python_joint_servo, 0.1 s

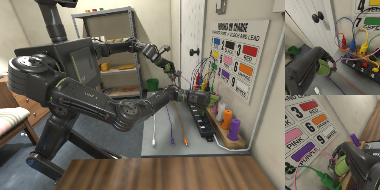R joints 56 -2 -77 60 -33 -77 172, 685 26 913, 92 33 -21, 36 -92 14, 0, tips 20 36 107, 19 56 108, 7 45 63, -10 43 56, -22 42 51. L joints 82 57 -88 122 42 -94 130, 499 259 931, 32 -20 -93, -53 -85 0, 4, tips 12 -33 125, 16 -60 126, 6 -45 64, -11 -43 57, -22 -41 52. Torso joints 383. Base. Camera 446 -584 1241, -16 88 -44, 99 12 -11
right.servo_j([0.976, -0.034, -1.346, 1.046, -0.573, -1.338, 2.996])
right.gripper.move(0.000)
right.move_thumb(0.020, 0.036, 0.107)
right.move_index(0.019, 0.056, 0.108)
right.move_middle(0.007, 0.045, 0.063)
right.move_ring(-0.010, 0.043, 0.056)
right.move_little(-0.022, 0.042, 0.051)
left.servo_j([1.437, 0.992, -1.532, 2.136, 0.737, -1.634, 2.275])
left.gripper.move(0.004)
left.move_thumb(0.012, -0.033, 0.125)
left.move_index(0.016, -0.060, 0.126)
left.move_middle(0.006, -0.045, 0.064)
left.move_ring(-0.011, -0.043, 0.057)
left.move_little(-0.022, -0.041, 0.052)
torso.move(0.383)
base.move(0.000, 0.000, 0.000)

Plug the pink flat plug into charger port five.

right.servo_j([0.976, -0.034, -1.345, 1.045, -0.572, -1.338, 2.996])
right.move_thumb(0.018, 0.041, 0.104)
right.move_index(0.020, 0.053, 0.104)
right.move_middle(0.007, 0.044, 0.069)
right.move_ring(-0.010, 0.042, 0.058)
right.move_little(-0.021, 0.039, 0.054)
left.gripper.move(0.000)
left.move_thumb(0.014, -0.044, 0.122)
left.move_index(0.017, -0.050, 0.123)
left.move_little(-0.021, -0.041, 0.051)
